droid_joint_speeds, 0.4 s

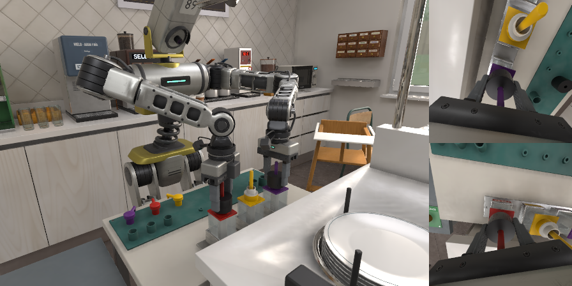R joints 99 20 -118 82 -77 68 35, 494 -93 933, -1 0 -100, -37 93 0, 51. L joints 85 28 -96 85 86 -81 -27, 490 116 933, 0 0 -100, -100 -10 0, 51. Torso joints 458. Base. Camera 977 -457 1279, -78 56 -30, 59 81 -2

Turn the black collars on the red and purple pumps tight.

[0.07, -0.05, -0.13, 0.00, 0.11, -0.10, 1.83, 0.57, 0.01, 0.00, -0.03, 0.00, 0.01, 0.03, -1.99, 0.57, 0.003, 0.000, 0.000, 0.000]
